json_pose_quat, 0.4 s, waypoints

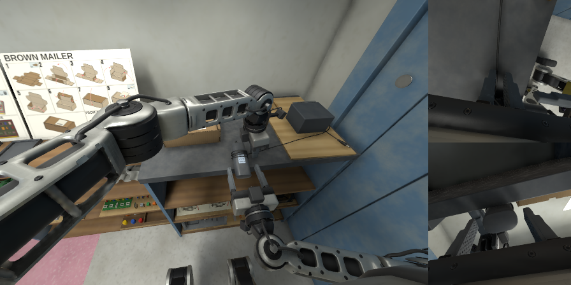R 366 -135 838, 100 0 0, 0 100 0, 78. L 440 -193 833, 0 -16 -99, -100 0 0, 14. Base. Camera 120 -10 1234, 69 -9 -72, -13 -99 0
{"right": {"position": [0.366, -0.135, 0.838], "rotation": [0.707, -0.001, 0.707, 0.002], "gripper": 0.078}, "left": {"position": [0.440, -0.193, 0.833], "rotation": [0.056, 0.705, -0.705, 0.055], "gripper": 0.014}, "base": [0.000, 0.000, 0.000]}

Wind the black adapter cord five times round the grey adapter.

{"right": {"position": [0.368, -0.135, 0.839]}, "left": {"position": [0.441, -0.193, 0.833], "gripper": 0.030}}
